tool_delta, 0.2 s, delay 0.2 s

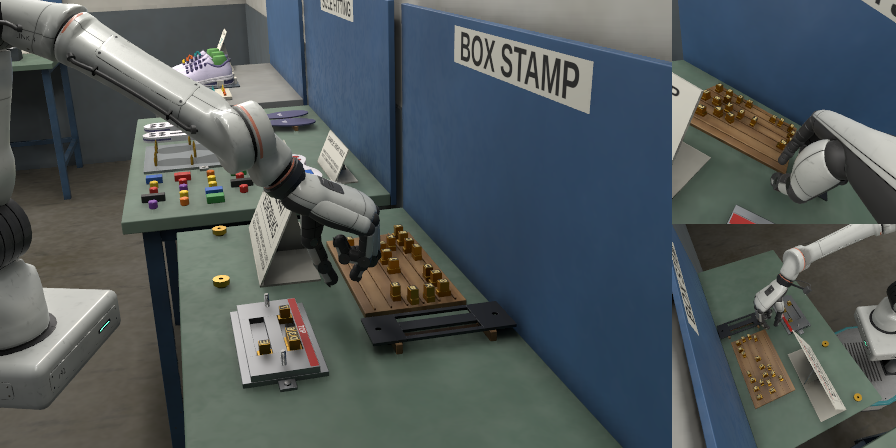R -8 490 1083, 2 99 15, 98 -4 19, 7, tips 21 47 177, 22 86 178, 9 63 103, -14 59 92, -30 55 84. Base. Camera 563, -1 35 94, 100 4 0

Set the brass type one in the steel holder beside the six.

R564568512499489498499t500500500i500501500m500499502r500499501l501500501 B500500500
